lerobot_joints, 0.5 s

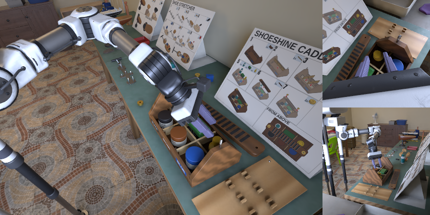R joints -30 95 95 124 117 52 -47, 662 -327 126, 35 -54 -77, -84 -54 -1, 40. Torso joints 592. Base. Camera 369 -539 514, 41 63 -66, 79 -61 -9
{"j1.pos": -30.4, "j2.pos": 95.3, "j3.pos": 95.2, "j4.pos": 123.8, "j5.pos": 117.1, "j6.pos": 52.4, "j7.pos": -47.2, "grip.pos": 37, "t1.pos": 592.0, "forward.pos": 0.0, "left.pos": 0.0, "turn_left.pos": 0.0}

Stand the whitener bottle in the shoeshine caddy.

{"j1.pos": -33.6, "j2.pos": 95.7, "j3.pos": 94.6, "j4.pos": 124.9, "j5.pos": 116.9, "j6.pos": 53.1, "j7.pos": -48.0, "grip.pos": 49, "t1.pos": 592.0, "forward.pos": 0.1, "left.pos": 0.0, "turn_left.pos": 0.0}
